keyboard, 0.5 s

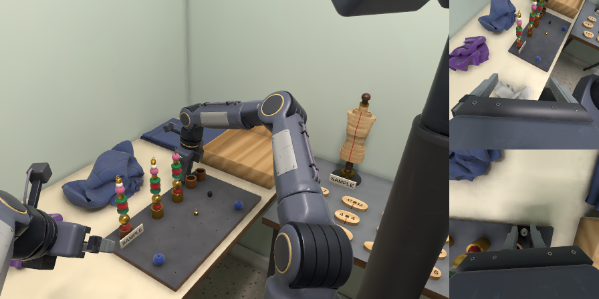R -110 674 977, -16 99 6, 40 1 92, 26. L -245 461 453, 9 76 65, 99 0 -14, 110. Camera 1489, 2 51 86, 100 -3 0

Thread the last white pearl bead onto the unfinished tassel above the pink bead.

R> a2 f1 x17
